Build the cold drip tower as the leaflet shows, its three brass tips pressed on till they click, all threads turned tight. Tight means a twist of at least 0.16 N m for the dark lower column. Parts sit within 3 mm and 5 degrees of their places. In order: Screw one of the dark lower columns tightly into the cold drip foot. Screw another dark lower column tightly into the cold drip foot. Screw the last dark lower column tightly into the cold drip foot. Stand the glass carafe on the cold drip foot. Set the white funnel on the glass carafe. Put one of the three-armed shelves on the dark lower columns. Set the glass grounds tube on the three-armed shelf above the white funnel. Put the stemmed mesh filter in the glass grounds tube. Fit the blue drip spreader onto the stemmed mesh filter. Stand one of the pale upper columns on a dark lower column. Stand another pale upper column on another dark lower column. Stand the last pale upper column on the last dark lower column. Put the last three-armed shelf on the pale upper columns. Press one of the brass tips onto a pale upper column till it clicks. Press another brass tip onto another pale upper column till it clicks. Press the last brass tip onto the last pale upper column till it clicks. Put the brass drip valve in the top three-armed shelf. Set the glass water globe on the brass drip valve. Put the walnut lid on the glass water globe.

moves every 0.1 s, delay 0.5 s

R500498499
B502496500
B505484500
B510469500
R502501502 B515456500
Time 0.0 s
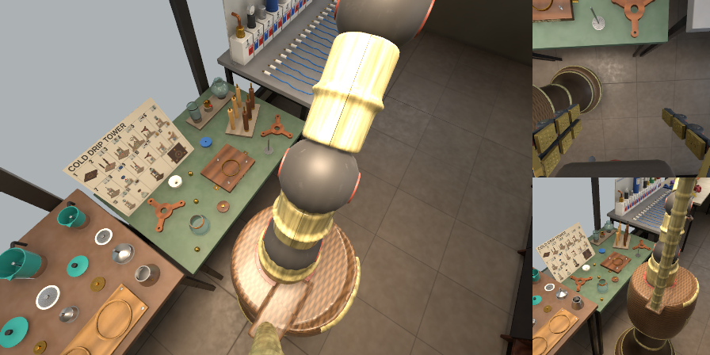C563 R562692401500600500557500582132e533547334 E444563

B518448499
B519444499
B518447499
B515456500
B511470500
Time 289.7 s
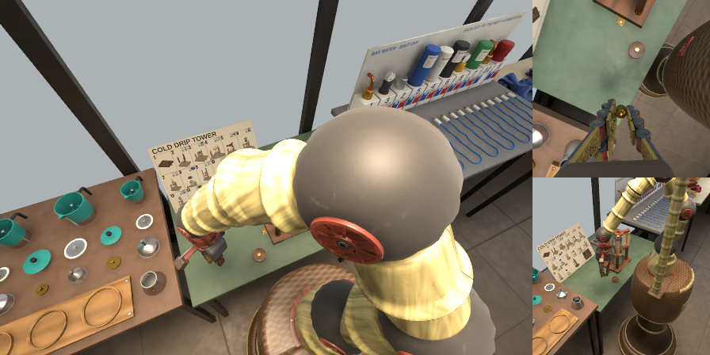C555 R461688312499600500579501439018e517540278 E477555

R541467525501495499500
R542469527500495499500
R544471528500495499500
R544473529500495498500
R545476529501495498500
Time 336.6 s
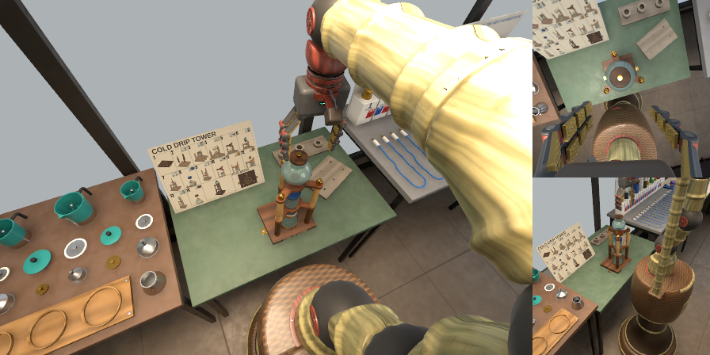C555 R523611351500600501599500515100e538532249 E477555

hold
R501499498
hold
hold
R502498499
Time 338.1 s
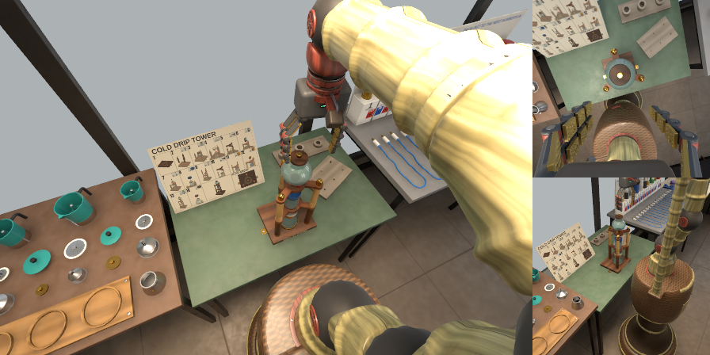C555 R523611350500600500599500515100e538532247 E477555

done
